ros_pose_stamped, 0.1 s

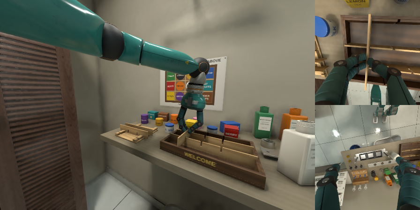R 476 -305 427, 0 1 -100, 0 100 1, 126, tips 0 -75 146, 12 74 147, -12 74 147. L 566 225 63, -1 11 -99, 8 -99 -11, 0, tips 0 7 145, 12 -8 146, -12 -8 146. Base. Head 40 8. Camera 178 60 220, 76 64 -14, 64 -77 0
right_pose: {position: {x: 0.4759, y: -0.3049, z: 0.4269}, orientation: {x: 0.001, y: 1.000, z: 0.003, w: 0.002}}
right_gripper: {position: 0.1261}
right_thumb: {thumb_x: 0.0000, thumb_y: -0.0749, thumb_z: 0.1456}
right_index: {index_x: 0.0115, index_y: 0.0736, index_z: 0.1467}
right_middle: {middle_x: -0.0115, middle_y: 0.0736, middle_z: 0.1467}
left_pose: {position: {x: 0.5663, y: 0.2248, z: 0.0630}, orientation: {x: -0.998, y: -0.038, z: 0.001, w: 0.057}}
left_gripper: {position: 0.0000}
left_thumb: {thumb_x: 0.0000, thumb_y: 0.0065, thumb_z: 0.1447}
left_index: {index_x: 0.0115, index_y: -0.0080, index_z: 0.1459}
left_middle: {middle_x: -0.0115, middle_y: -0.0081, middle_z: 0.1458}
base: {forward: 0.0000, left: 0.0000, turn_left: 0.000}
head: {pan: 0.700, tilt: 0.141}

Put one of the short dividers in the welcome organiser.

left_pose: {position: {x: 0.5663, y: 0.2248, z: 0.0580}, orientation: {x: -0.998, y: -0.038, z: 0.001, w: 0.057}}
left_thumb: {thumb_x: 0.0000, thumb_y: -0.0215, thumb_z: 0.1267}
left_index: {index_x: 0.0115, index_y: 0.0152, index_z: 0.1329}
left_middle: {middle_x: -0.0115, middle_y: 0.0149, middle_z: 0.1328}
base: {forward: -0.0001, left: 0.0002, turn_left: 0.000}
